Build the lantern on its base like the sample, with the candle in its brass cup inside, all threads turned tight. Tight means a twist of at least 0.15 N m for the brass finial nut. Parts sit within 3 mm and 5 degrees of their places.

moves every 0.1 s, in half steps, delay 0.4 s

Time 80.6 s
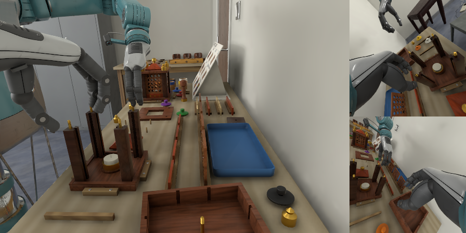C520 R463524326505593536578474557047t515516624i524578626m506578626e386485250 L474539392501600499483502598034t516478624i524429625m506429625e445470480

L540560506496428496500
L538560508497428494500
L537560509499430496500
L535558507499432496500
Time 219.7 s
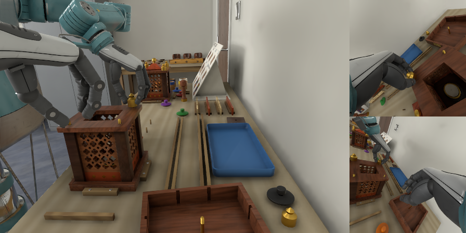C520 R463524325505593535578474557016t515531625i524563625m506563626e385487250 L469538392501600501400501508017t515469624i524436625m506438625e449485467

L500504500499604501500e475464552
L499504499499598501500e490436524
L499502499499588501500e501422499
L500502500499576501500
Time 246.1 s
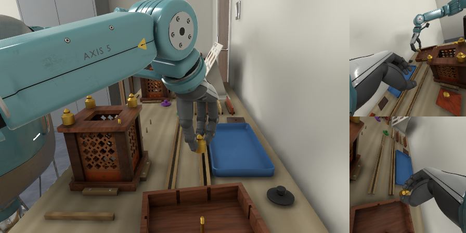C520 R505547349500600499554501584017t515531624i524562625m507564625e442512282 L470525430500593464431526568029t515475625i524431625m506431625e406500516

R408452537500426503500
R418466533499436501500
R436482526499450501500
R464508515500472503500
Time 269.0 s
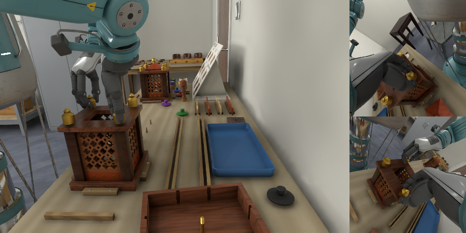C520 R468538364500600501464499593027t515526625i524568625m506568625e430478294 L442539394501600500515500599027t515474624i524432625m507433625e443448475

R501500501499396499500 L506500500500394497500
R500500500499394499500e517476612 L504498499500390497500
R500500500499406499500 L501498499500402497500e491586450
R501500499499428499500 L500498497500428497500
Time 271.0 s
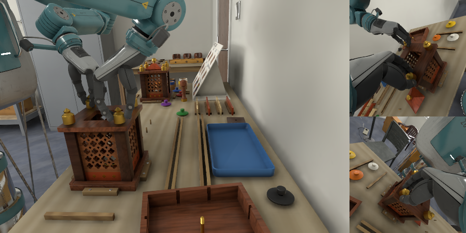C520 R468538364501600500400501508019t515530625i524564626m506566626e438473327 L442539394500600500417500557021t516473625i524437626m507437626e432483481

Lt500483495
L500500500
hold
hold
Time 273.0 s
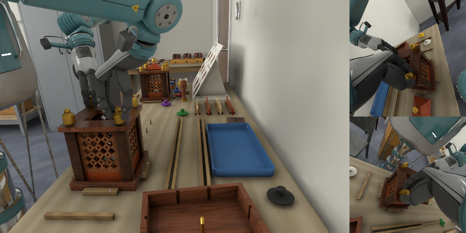C520 R468539364500600500415500552017t515532624i523564625m506564625e437476312 L441539394500600501452499588017t515471624i524439625m507437625e434473486

R500500500501560499500 L503498500500560500500
R501500499501558499500t500513496m500493498 L503498500500558500500e513492479
R503500500500558500500 L501498499500556500500t501486496i498507498m499507497e499542496
R501500501501560501500t500514495i499493498m500492497 L500498500499560501500t500484495i498508498m499508497
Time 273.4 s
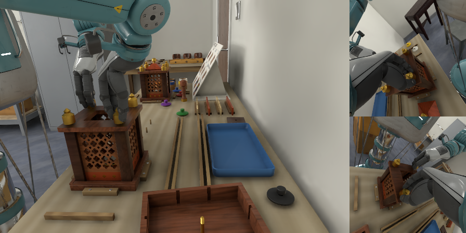C520 R468539364500600500441500581017t515532624i523564625m506564625e433478301 L441539394500600501490499599017t515471624i524439625m507437625e438462484

R501500499501572501500t500516495i499492498m500491497e477488453 L500498500499574501500t500482494i498509497m499509497
R501500499500584500500t501519493m500490496e474492456 L500498497499586501500i498510497
R500500500500590500500t501519494e465526467 L500498497499590501500
R499502501500592500500t501518494e455566485 L499498499500594500500t499483494
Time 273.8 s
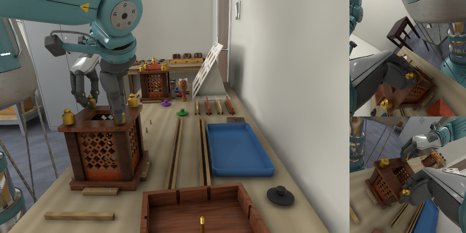C520 R467539364500600500479500598017t515532624i523564625m506565625e428479290 L442539394501600501531499595017t517470624i524438625m506438625e441459478

R501502499501596501500 L500498500500598500500
R501500499500602500500e471562522 L501498499500600500500
R503500500500596500500 L501498499500594500500
R504500499500582500500 L500498497501582499500
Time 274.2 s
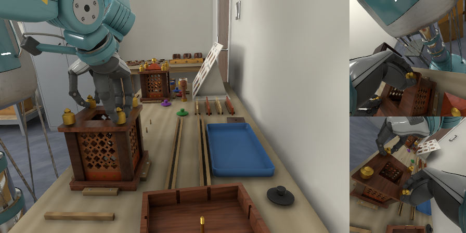C520 R467539364500600500534500594017t515532624i524563625m507564625e422480281 L442539394500600500577500564017t517470624i524438625m506438625e444465469

R503500497500554500500 L501498499501556499500t498484495
R501500499499526499500t502516495i499494498m499491497
Rt501513496i499495498m499493497 L501498501501506499500
Rt501515496i499494498m499492497
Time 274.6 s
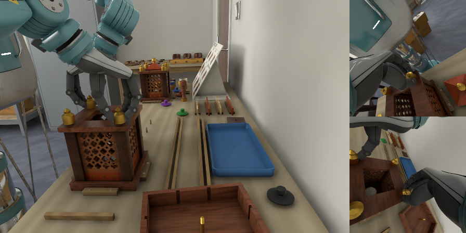C520 R467539364499600500586500551017t514532624i524563625m507564625e416493285 L442539394500600499600500501017t517469624i524437625m505438625e448466453

Rt502517495i499493498m500491497
R501500499500498500500t501512496i499495498m500493497 Lt499490497i499506498m501505497
R501498499500494500500t500504499i500499500m500498499 L500496500500496500500t500497499i500502499m500502499e503492500
R501498499500488500500t500499500i500501500m500501500 L500496500500490500500t500501500i500499500m500499500
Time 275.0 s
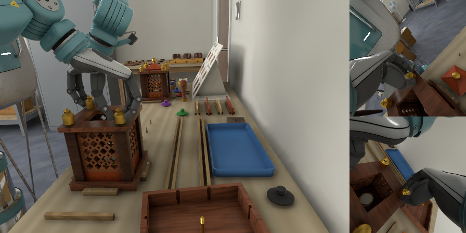C520 R467539364500600500596500528017t515532624i524563625m506564626e415497289 L442539394500600500597500476017t516470624i524438625m505438626e448466447

R501500499500478500500t500499500i500502500m500502500 L501498499500478500500t500501500i500499500
R501502499500462500500t499498500i500502500m500502500 L500500500500460500500t500502500i500498500m500499500
R500502500499430501500t499498500i500503500m500503500 L500502500500430500500t500503500i500498500m500499500
R500502500499404501500e517438463 L501502501500406500500i499497500m500498500e486500580
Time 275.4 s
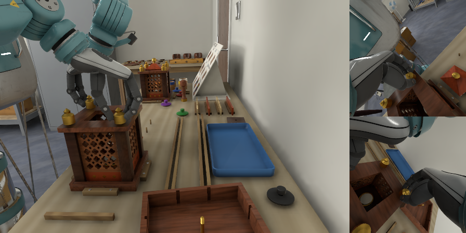C520 R467539364500600500596500529018t515531624i524563625m506564625e415497289 L442539394500600500597500477018t516470624i524437625m506437625e448466447

R501500499501396501500 L501500501500398500500i499498500
R501498499503402500500t500498500 L500500503500402500500t501500500m500498500
R501498499503406500500i499500500 L499502501500404500500m500498500e475488580
R501498501501404501500 L500502503500404500500t500500501
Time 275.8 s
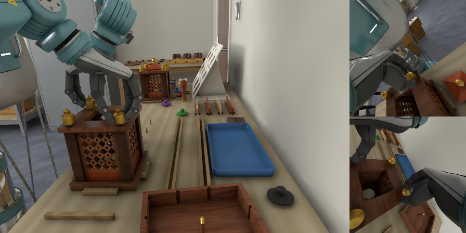C520 R467539364500600499583501556023t515529625i525566625m506567626e416493284 L442539393501600500600499507022t516472624i524435626m506435626e448466454

R501498501501404501500 L501500501499406499500t499500500i501499500m500499499e482460554
R500498503503416500500 L500500500497418500500
R500500503501428499500 L499498499499430501500
R500500500501434499500 L496498499499436501500e484506524
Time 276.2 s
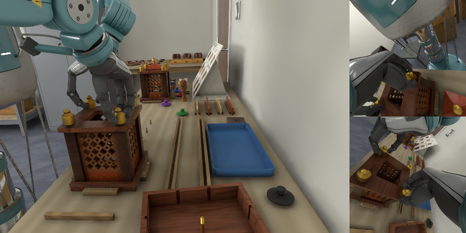C520 R467539363500600500527501596026t515527625i524567625m506568626e421482283 L442539394501600501571499570026t516474624i523433626m506433626e443465471

R500500500500432500500 L496500499499434501500m501500500e466560542
R500500503499422499500 L497502500500422500500e447608546
R500500503499414499500e534472590 L501502501501412499500t500501500e446612530
R501500501499402499500 L504500501501400499500
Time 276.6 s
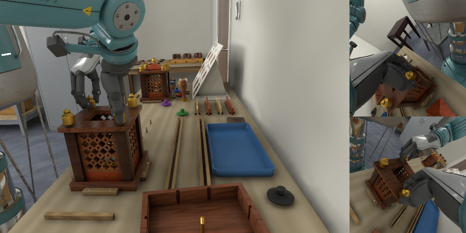C520 R468539364500600500468499595026t515526625i524567625m506568626e428482293 L442539394501600501520499598027t515474624i524432626m506432625e441457479

R501500499499392499500 L504500499500390497500
R500500500500398500500 L504498499499394496500
R500500500500414500500 L501498499500412497500
R500500500499446499500 L499500499501444499500e503538455
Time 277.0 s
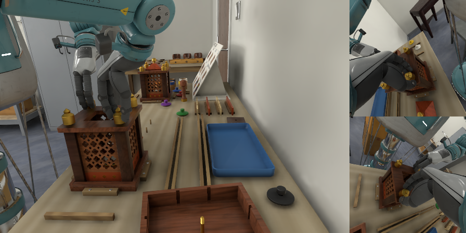C520 R468539364500600501423499564027t515526625i524567625m506568626e435478308 L441539394499600501467499594027t515474624i524432626m507432625e432474487

R500500500499476499500 L500500497501476499500
hold
hold
hold
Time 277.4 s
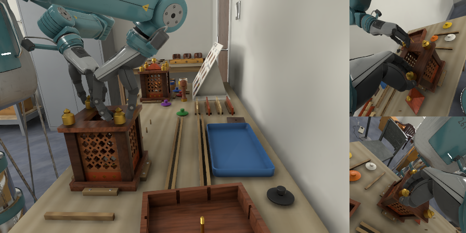C520 R468539364499600501400499499027t515526625i524567625m506568626e438474329 L441539394500600500413500550028t515474624i524432626m507432625e428491480

R500500500500504500500t500505500i500497501m500495500 L500500500500504500500t500497500i500505500m500504500
R501500499500510500500t500506500i500496501m500494500 L500500500500510500500t500496500i500506500
R501500499500522500500i500495500 L500500500500522500500i500506500m500505500
R500502500500538500500t501502499i500498499m500499499e502500467 L500502500500538500500t500497500m500505500
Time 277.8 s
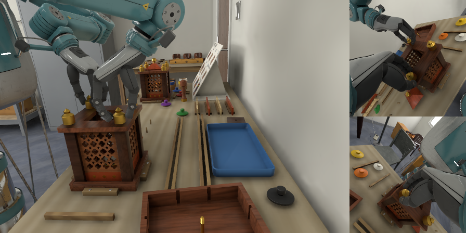C520 R468538364499600500401499489027t515526625i524567625m506568626e438474331 L442539394500600500408500540028t515474624i524432626m507432625e428492477

R500502500500568500500t502508498i500496499m500496498 L499502501501570501500t500499500m500501500
R500502500500592500500t503515495i499494498m500493497 L499502501501594501500t500492498i499505498m500503498
R499500499500580500500i499493498 L500498500499580501500t501485496i498509497m499506497
R499498499501554501500t502516495i499492497m499493497 L500498500497552503500t501482494i498511496m499508496e511454517
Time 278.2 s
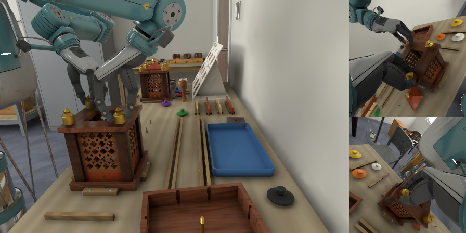C520 R468538364500600500400500496020t514529625i524564626m506565626e438474330 L442539394501600500412500547021t515472624i524436626m507436625e428491479

R499500499501536501500t503517494i498491497m499492496 L499498501499536501500t501486496i498509497m500505498
R500500500500532500500t503518494m499491496 L500498500500530500500t501489497
R500498500500532500500t503515495i498493498m500493497e491502465 L500498500500530500500t501488497i499510497m500506498
R500498500501532499500t502512496i499494498m500495498 L500498500500532500500t501489497m500505498
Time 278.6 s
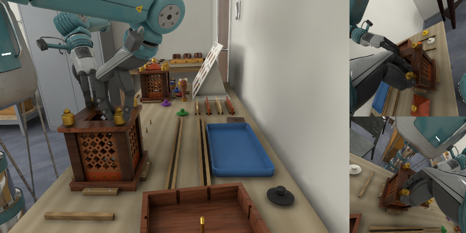C520 R468539364500600500412500547017t514531624i524563625m507564625e437477315 L442539394501600501448499585018t515470624i524437626m506438625e429480487

R500498500501530499500 L500498500499532501500
R499498499500528500500 L497498500499530501500e518464490
R500498500500526500500 L499496501500526500500
R500498500500524500500 L499496501500524500500e517466486
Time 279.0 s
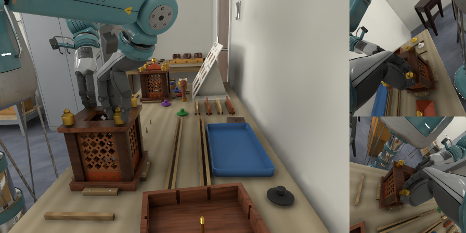C520 R468539364500600500426500568017t514531624i524563625m506563624e435478307 L442539394500600501470500595017t515469624i524437626m506438625e432474487

R500498500500524500500 L499498501500524500500t502487496m499506498
R500498500500524500500 L500498500500524500500t502485495i497511497m499507497
R500498500500524500500 L500498500500524500500t502483495i497512497m500508497
R500498500500524500500 L500496500500524500500t502489497i498509497m500505498
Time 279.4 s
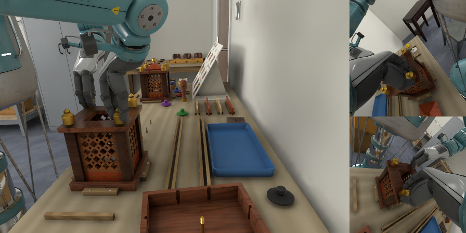C520 R468539364500600500442500581017t514531624i524563625m506563625e432479301 L442539394500600500491500600017t515469624i525437626m507438625e435468486

R500498500500524500500 L500498500500524500500
R500498500500524500500e490496476 L500498500500524500500
R500498500501524499500 L500496500500524500500
R500498500500526500500 L500496500500526500500
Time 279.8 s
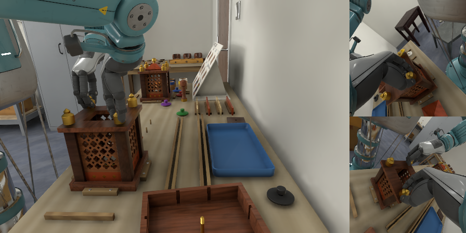C520 R468539364500600500457500590017t514531624i524564625m506563625e430480296 L442539394500600500508500600017t515469624i524437626m506438625e438463483

R500498500500530500500 L499498501500530500500
R500498500500530500500 L499498501500532500500e500522492
R500498500500530500500 L499498501500532500500
R500500500500532500500 L499496501500530500500
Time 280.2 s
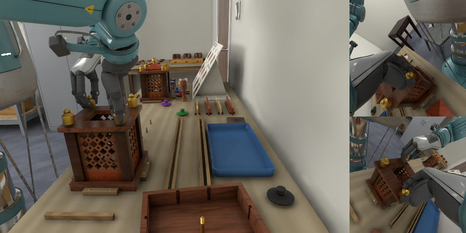C520 R468539364500600500473500596017t514531624i524564625m506563625e428480292 L442539394500600500525500597017t516470624i524437626m506438625e439463481

R500500500500532500500t502513496i499492498 L500496500500530500500
R499498499500530500500 L499496499500532500500t501486496i498511497m500506498
R499500499500542500500t502514496i498492498m500494498 L499496499500542500500t501488496i498510497m500505498
R497500500499566501500e475516477 L500498500500566500500
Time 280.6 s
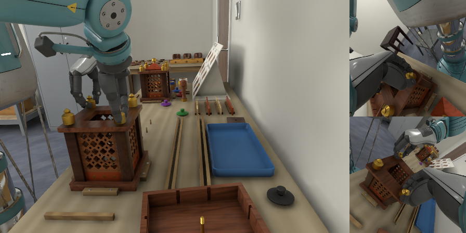C520 R468539364500600500494500600017t514531624i524564625m506563625e426480287 L442539394500600500546500589017t516470624i524437626m506438625e440467479

R497500500499582501500e462550487 L500496500500582500500
R500500500500572500500t502515496i498491497e460562500 L500496500501572501500t501488497
R500500500501554499500t503516495i499490497m500493498e469556508 L500496500500554500500
R500500500500544500500t503517494m500492497e476546515 L500496500500542500500
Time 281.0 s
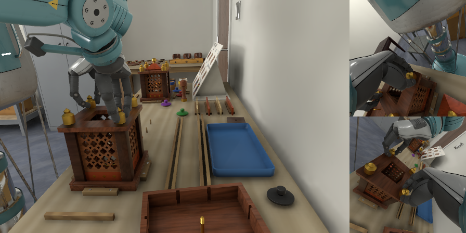C520 R468539364500600500519500598017t515531624i524564625m506563624e423480283 L442539394500600500566500575017t515470624i524437626m506438625e441468474

R500500500500540500500 L500496500500538500500
R500500500500540500500i498490497 L500496500500538500500
R500498500500540500500 L500498500500540500500
R500498500500552500500 L500498500500552500500
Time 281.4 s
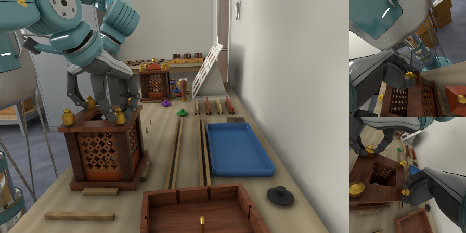C520 R467539364500600500563500578017t514531624i524564625m506563625e416490282 L442539394500600500594500534017t515470624i524437626m506438625e445469462

R500498500499562501500 L500496500501562499500
R500498500500548500500 L500496500501546499500e506488460
L500496500500520500500
hold
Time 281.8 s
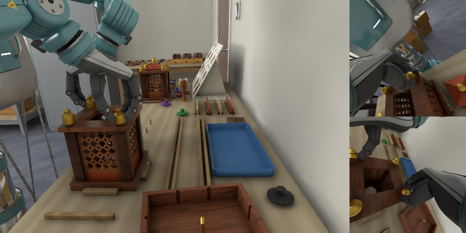C520 R467539364500600501583500556017t515531624i524563625m506563625e413496285 L442539394500600500600500507017t515470624i524437626m506438625e447470455

hold
hold
hold
L500496500
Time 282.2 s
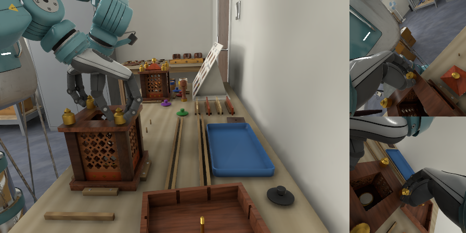C520 R467539364500600501596500528017t515531624i524563625m506563625e412501291 L442539394500600500597500476017t515470624i524437626m506438625e448468448

L500494500
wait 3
R500498500500496500500t501510498i499494499m500496499 L500494500500496500500t500493498i499505499m500502499
R500498500500490500500t500501500i500499500m500499500 L500494500500490500500t500499500i500501500m500501500
R500498500500480500500t500499500i500501500m500501500 L499496499500480500500t500501500i500499500m500499500
R500500500500464500500t500499500i500502500m500502500 L500498500500464500500t500502500i500499500m500499500
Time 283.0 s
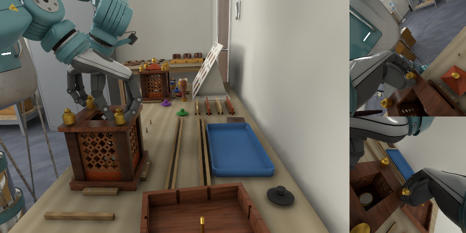C520 R467539364500600501596500528017t515531624i524563625m506563625e412501291 L442539394500600500597500476018t515470624i524437626m506438625e448468448

R500502500499430501500t500499500i500502500m500503500 L500502500500430500500t500502500i500498500m500498500
R499504499499402501500t500499500i500502500m500503500 L500502503500402500500t500503500i500498500m500497500e485504585
R500502500500394500500e531436469 L500502503500394500500i500497500
R501500499503398500500 L500500503500398500500m500498500
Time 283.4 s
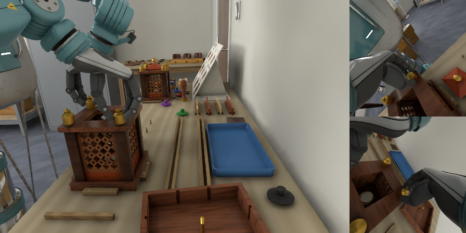C520 R467538364500600501592500538020t515529624i525565626m506563625e412500289 L442538394500600500599500486020t515472624i524436626m506437625e448468449

R501498499501400501500t500499500i500501500 L500500500500400500500i500498499m500498500
R500498500501400501500t500499500 L500500500500400500500e471484573
R500498503501402499500 L499502501500402500500
R500498503501408499500t500499500 L499500501500410500500
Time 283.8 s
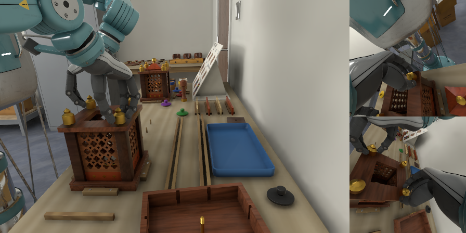C520 R467539364500600499549501587023t515528624i525567626m506567625e416490283 L442539394501600500586499550026t515474624i524433626m506434625e445469464

R499500501500414500500 L497500500499416501500e471512542
R500500500500414500500t500499500i499500500m500501500 L496500499499416501500e456558543
R500500500500410500500t500499500 L496502499500410500500i500501500e439600535
R501500501500404500500 L500500500500404497500e436610515
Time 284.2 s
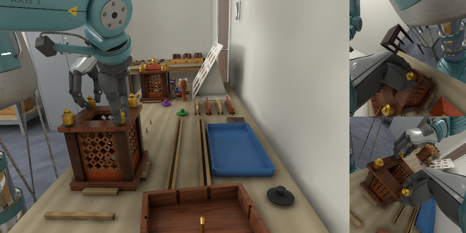C520 R468539364500600500482500598025t515527624i525568626m506567625e424485289 L442539394501600501533498594028t515474624i524432625m506432625e439466480

R501500501499394499500 L504500501500394497500
R500500500499390499500 L506500500500388497500
R500500500499400499500e516464596 L504498499500396497500
R500500500499418499500 L501500499500416497500
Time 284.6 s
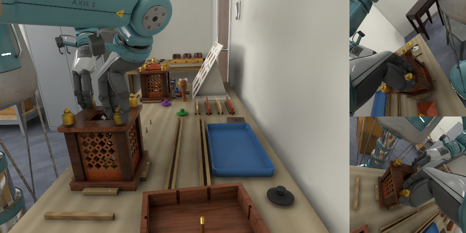C520 R468539364500600501427499569026t515527624i524568626m506568625e432482304 L441539394499600501473499596027t515475624i524432625m506432625e431476488

R501500499499452499500 L499500499501450499500
hold
hold
hold
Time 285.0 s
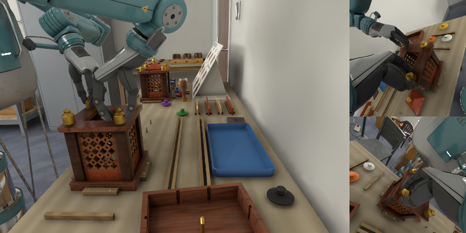C520 R468539364500600501400500503026t515526624i524568626m506568625e438475326 L441538394500600500415500553027t515475624i524433625m506432625e423495482

R500500500500500500500
hold
hold
hold
hold
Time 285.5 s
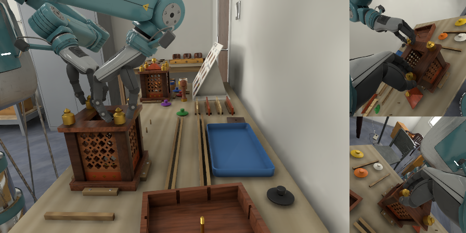C520 R468539364500600500401500489026t515526624i524568626m506568625e438474331 L441538394500600500408500540027t515475624i524433625m506432625e422500477

L501504499
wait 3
R500498500500504500500t500503500i500496499m500498500 L500500500500504500500t501497500i500502500m500503500
R500498500500510500500t500505500i500494499m500496500 L500498500500510500500t501495500i500504500m500505500
R501500501500520500500i500495500 L501498501500520500500i500504500
